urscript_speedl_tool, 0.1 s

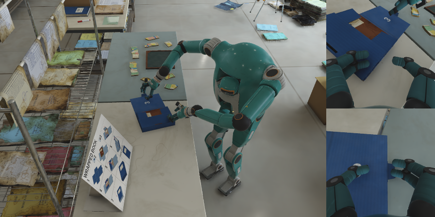R -145 1250 1640, -62 77 -16, -36 -11 92, 45, tips 0 -32 130, 12 31 130, -12 28 129. L 53 1224 1411, -60 57 56, 59 -15 79, 47, tips 0 33 129, 12 -31 130, -12 -31 130. Base. Camera 1277, 0 64 77, 100 1 0

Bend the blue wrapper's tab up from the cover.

speedl(in_tool([-0.030, 0.060, 0.029, 0.04, 0.00, -0.14]), a=5) # right
rq_move(166) # right
set_thumb([0.000, 0.000, 0.000]) # right
set_index([0.000, 0.000, 0.000]) # right
set_middle([0.000, 0.038, 0.010]) # right
speedl(in_tool([0.000, 0.000, 0.000, 0.00, 0.00, 0.00]), a=5) # left
rq_move(151) # left
set_thumb([0.000, 0.000, 0.000]) # left
set_index([0.000, 0.000, 0.000]) # left
set_middle([0.000, 0.000, 0.000]) # left
set_base([0.000, 0.000, 0.00])
